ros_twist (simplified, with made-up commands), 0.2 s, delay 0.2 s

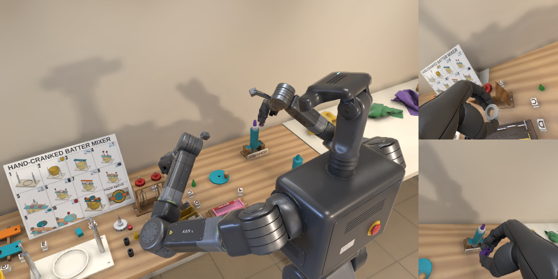R 526 -210 286, 21 17 -96, 76 -65 5, 8, tips 15 34 124, 24 55 125, 6 59 125, -10 43 56, -22 42 51. L 529 200 197, 0 0 -100, -95 -31 0, 25, tips 16 -25 124, 24 -67 126, 6 -64 125, -10 -43 56, -22 -41 51. Base. Camera -384 593 1059, 70 -42 -58, -54 -84 -4

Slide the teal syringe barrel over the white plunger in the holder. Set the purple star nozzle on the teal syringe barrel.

right_twist: {linear: {x: -0.001, y: -0.006, z: -0.001}, angular: {x: 0.00, y: 0.00, z: 0.00}}
right_gripper: {position: 0.000}
right_thumb: {thumb_x: 0.000, thumb_y: 0.000, thumb_z: 0.000}
right_index: {index_x: 0.000, index_y: 0.000, index_z: 0.000}
right_middle: {middle_x: 0.000, middle_y: 0.000, middle_z: 0.000}
right_ring: {ring_x: 0.000, ring_y: 0.000, ring_z: 0.000}
right_little: {little_x: 0.000, little_y: 0.000, little_z: 0.000}
left_twist: {linear: {x: -0.001, y: -0.005, z: 0.001}, angular: {x: 0.01, y: 0.00, z: 0.00}}
left_gripper: {position: 0.010}
left_thumb: {thumb_x: 0.000, thumb_y: 0.000, thumb_z: 0.000}
left_index: {index_x: 0.000, index_y: 0.000, index_z: 0.000}
left_middle: {middle_x: 0.000, middle_y: 0.000, middle_z: 0.000}
left_ring: {ring_x: 0.000, ring_y: 0.000, ring_z: 0.000}
left_little: {little_x: 0.000, little_y: 0.000, little_z: 0.000}
cmd_vel: {linear: {x: -0.123, y: -0.207}, angular: {z: -0.20}}
